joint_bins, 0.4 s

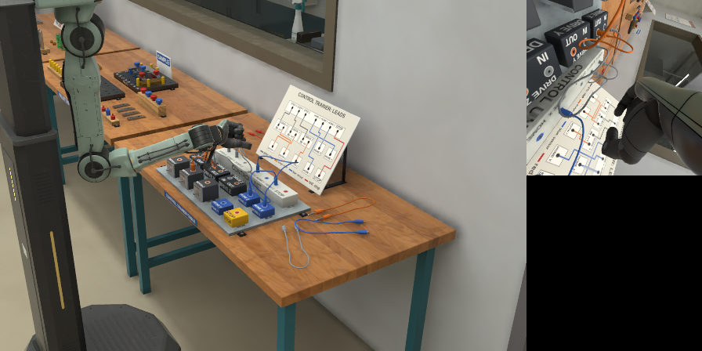R joints 21 -7 114 59 -60 -135, 610 -33 176, 92 -16 -35, 17 99 0, 13, tips 22 33 129, 23 80 131, 8 52 90, -13 48 80. Torso joints 651. Base. Camera -467 -1843 1078, 48 76 -44, 85 -53 1

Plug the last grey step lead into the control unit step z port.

136 137 152 115 111 183 30 128 128 128 128 128 128 128 128 128 128 128 128 128 128 128 128
